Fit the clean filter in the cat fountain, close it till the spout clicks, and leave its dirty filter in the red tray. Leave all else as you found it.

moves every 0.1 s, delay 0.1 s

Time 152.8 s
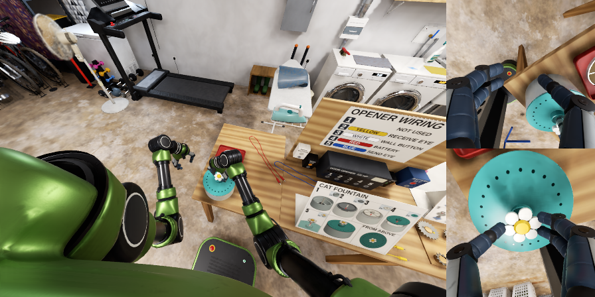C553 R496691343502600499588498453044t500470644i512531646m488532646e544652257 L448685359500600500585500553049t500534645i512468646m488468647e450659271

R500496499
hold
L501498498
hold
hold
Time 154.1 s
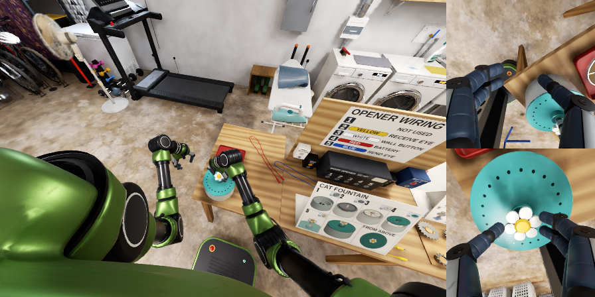C553 R495690343502600499588498453052t500466644i512535647m488536647e544652257 L448685359500600500585500553049t500534645i512468646m488468647e451659270

Rt500487501i500512500m500512500
Ri500507500m500507500
hold
Rt500498500
hold
R501493499
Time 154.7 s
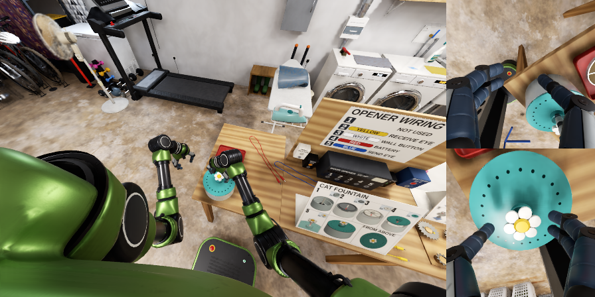C553 R496690342502600499588498453079t500452645i512547647m488548647e544652257 L448685359500600500585500553049t500534645i512468646m488468647e451659270

R501483499
R506471494
R514463485500500501500
R524461476
R531462470501500501500
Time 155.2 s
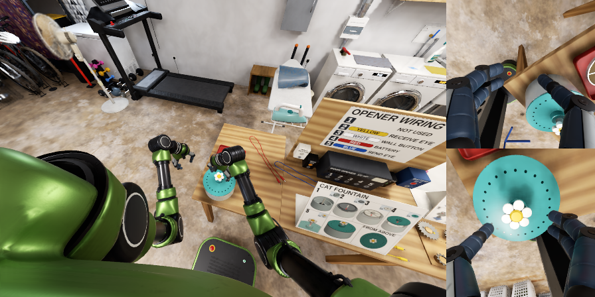C553 R500678339501600500589499454079t500451645i512547647m488548647e545653255 L448685359500600500585500553049t500534645i512468646m488468647e451659270

R531468470
R526476475500500501500
R518485483
hold
R504497496
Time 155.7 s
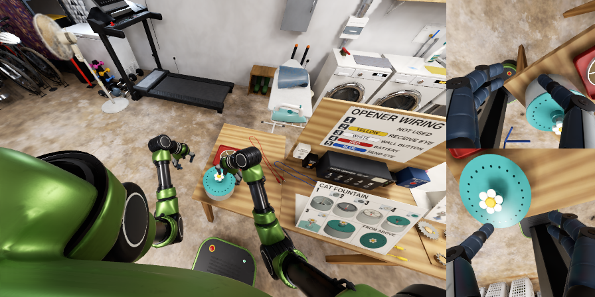C553 R509669330500600500589500453079t500451645i512547647m488548647e549655250 L448685359500600500585500553049t500534645i512468646m488468647e450659271

hold
hold
hold
hold
hold
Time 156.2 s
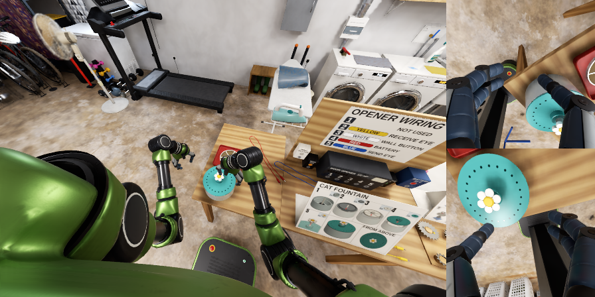C553 R509669330500600500589500453079t500451645i512547647m488548647e549655250 L448685359500600500585500553049t500534645i512468646m488468647e451659270

hold
hold
hold
hold
hold
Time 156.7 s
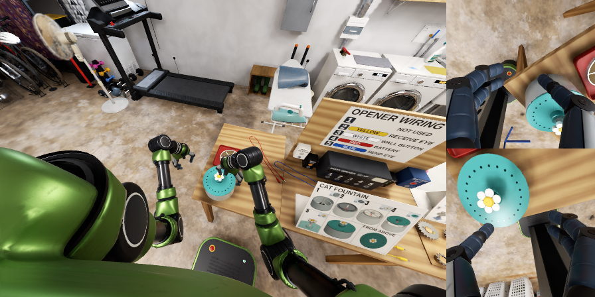C553 R509669330500600500589500453079t500451645i512547647m488548647e549655250 L448685359500600500585500553049t500534645i512468646m488468647e451659270

done
